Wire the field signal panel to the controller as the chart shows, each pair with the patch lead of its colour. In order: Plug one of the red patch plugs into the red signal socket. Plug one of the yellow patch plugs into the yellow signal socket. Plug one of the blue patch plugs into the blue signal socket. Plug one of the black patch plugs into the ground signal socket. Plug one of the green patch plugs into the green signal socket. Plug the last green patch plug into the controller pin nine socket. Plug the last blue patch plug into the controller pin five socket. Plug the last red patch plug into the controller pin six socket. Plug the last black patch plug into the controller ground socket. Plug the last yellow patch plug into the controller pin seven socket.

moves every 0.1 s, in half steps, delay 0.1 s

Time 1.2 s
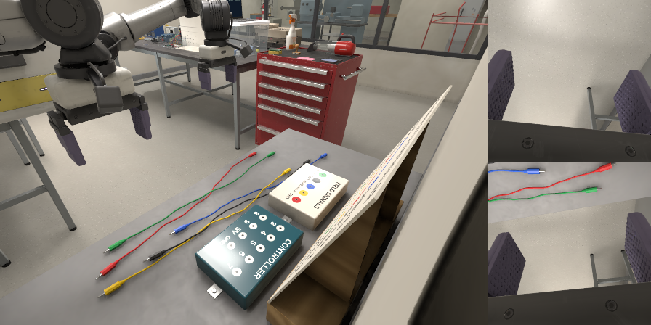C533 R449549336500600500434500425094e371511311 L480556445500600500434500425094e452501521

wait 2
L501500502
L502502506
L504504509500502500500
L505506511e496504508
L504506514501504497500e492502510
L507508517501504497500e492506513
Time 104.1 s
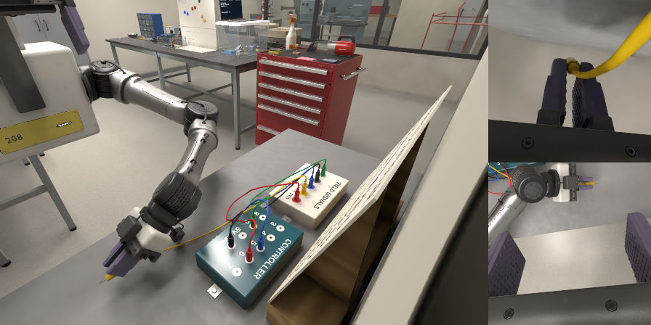C533 R434515338532591472434500425094e353505314 L438606320437558448564500423010e467576426

L567444496532538450500e464394418
L573458497529540447500
L570470504525540444500
L567476510522538442500
L567480510518538440500
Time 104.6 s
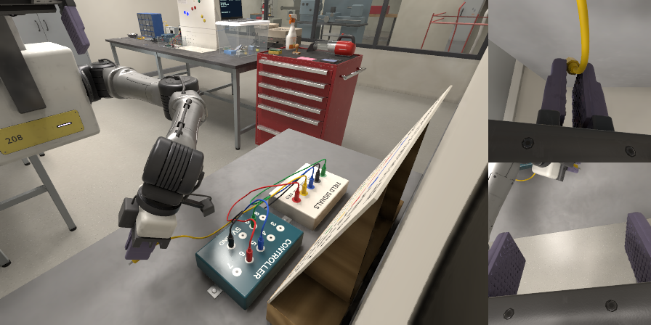C533 R434515338532591472434500425094e353505315 L455593320459590484535500406010e458553407

L570482508513540441500
L571486505509540438500
L573488502505540439500
L575496500500540440500e503468512
L575504500496538440500
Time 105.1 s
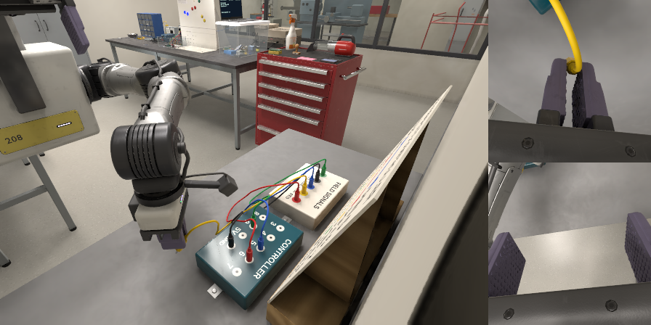C533 R434515338532591472434500425094e353505314 L473588322509600500501500400010e451542401

L574518503492534448500
L567530503491530458500
L552540502494520473500
L537544497496510486500
L524540496
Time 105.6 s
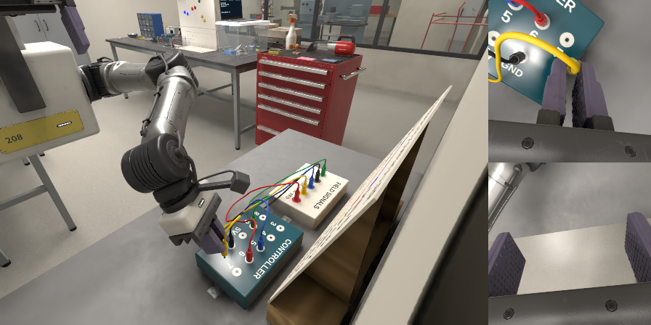C533 R434515338532591472434500425094e353505314 L490593322547588488473501404010e456541408

L517530496
L509514499
L503506501
hold
hold
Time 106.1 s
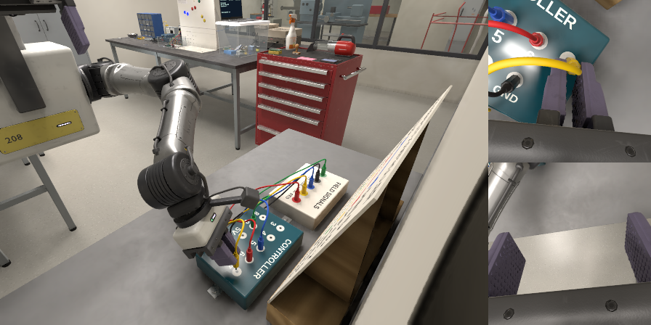C533 R434515338532591472434500425094e353505314 L494600321548587486472500404010e457545407

hold
L502502499502500499500
L503506498
L502508499
L500508500
L500508500
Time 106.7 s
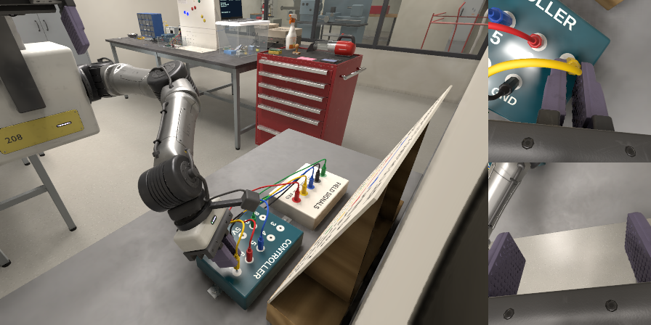C533 R434515338532591472434500425094e353505314 L495601321549586487472501404010e456546406

L500510500
L500512500
L500514500
L500518500
L498522501
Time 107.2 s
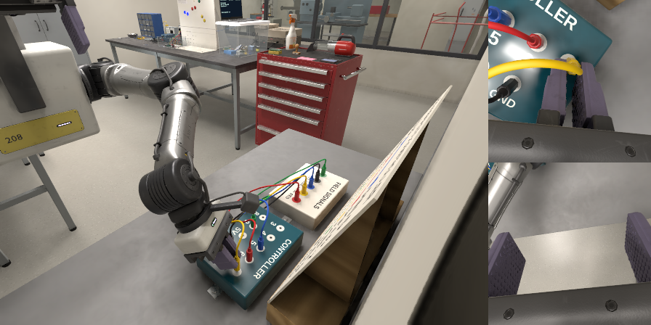C533 R434515338532591472434500425094e353504314 L495602321549586487472501404010e456547406

L498518501
L498518501
L497520502e499504496
L497522502
hold
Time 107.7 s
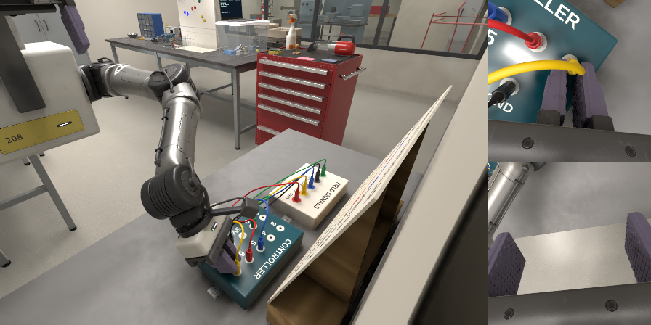C533 R434515338532591472434500425094e353504314 L495605321549586486472501404010e456548406

L497516502
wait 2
L498508501
L500502500502500503514
L499500498501500502510
hold
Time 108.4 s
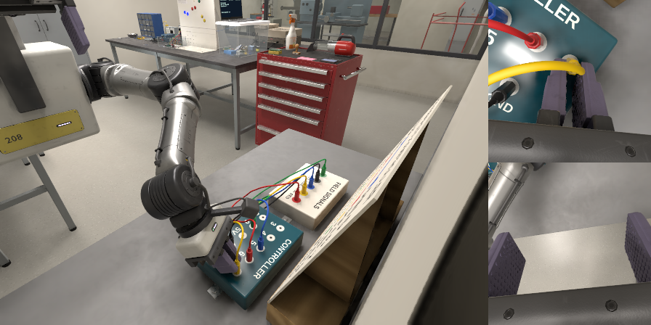C533 R434515338532591472434500425094e353505314 L495605321549586487472501404012e456548406

L500500500
hold
hold
hold
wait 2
L492486503
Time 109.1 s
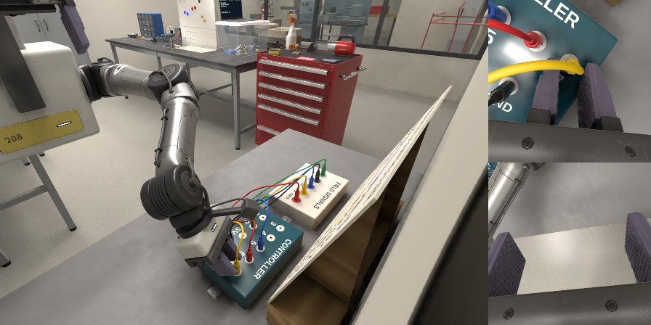C533 R434515338532591472434500425094e353504314 L495605321549586487472501404020e456548406

L483470504
L474454508501500502500
L467444515502500506540
L458432531505500518500e513450530
L455426547508500530500e517448539
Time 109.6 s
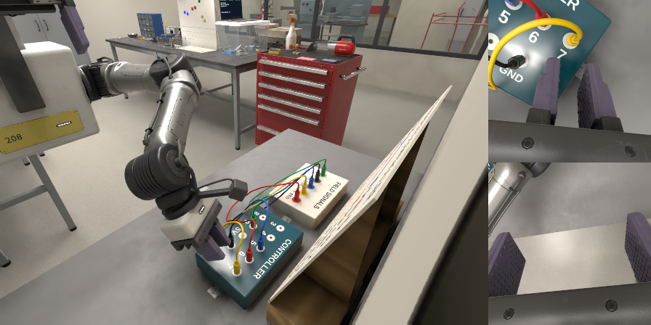C533 R434515338532591472434500425094e353504314 L488595324546588487472501404020e458542409

L455432562511500538500
L456440568512500540500
L462454566512500535500
L468462560508500530500
L476472550506500523500
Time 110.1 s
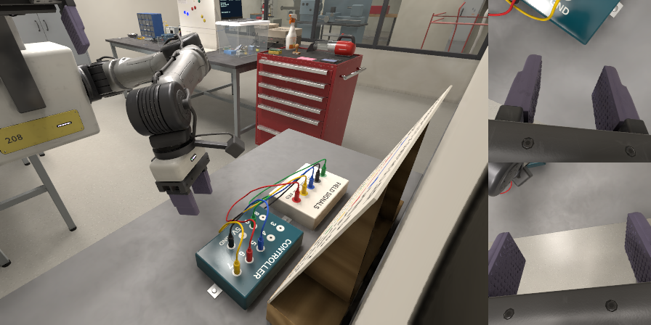C533 R434515338532591472434500425094e353505314 L478579339518598496472501404054e463532422

L482478541504500514500
L490488524e505488518
hold
L500502500501500502500
hold
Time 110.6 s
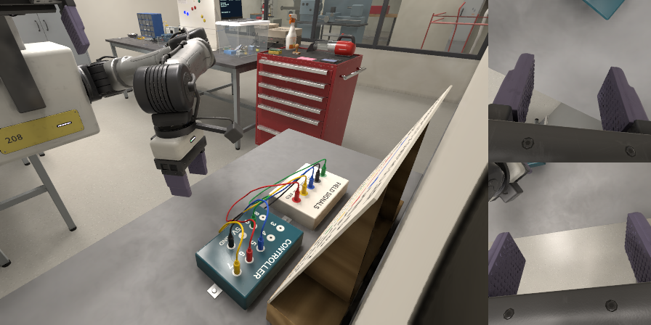C533 R434515338532591472434500425094e353505314 L474576346509600498472501404060e466530429

hold
hold
hold
hold
hold
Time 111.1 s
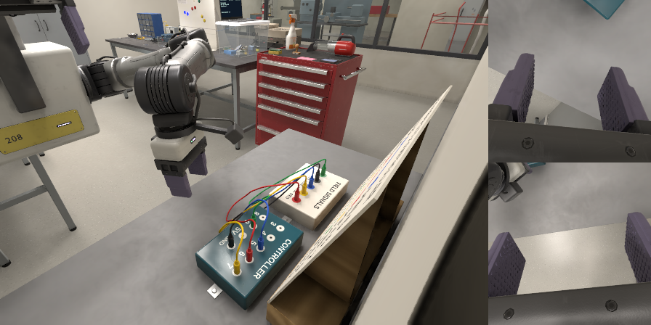C533 R434515338532591472434500425094e353505314 L474576346509600498472501404060e466530429

hold
hold
hold
hold
hold
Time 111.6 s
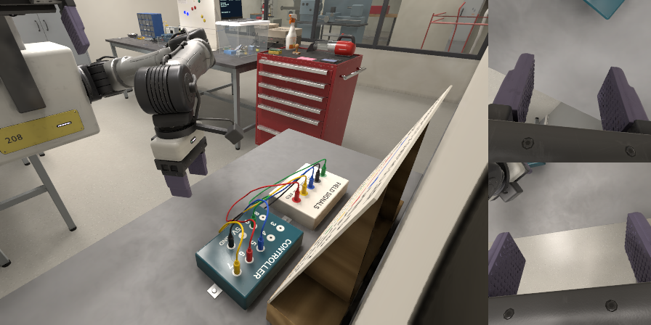C533 R434515338532591472434500425094e353505314 L474576346509600498472501404060e466530429

done
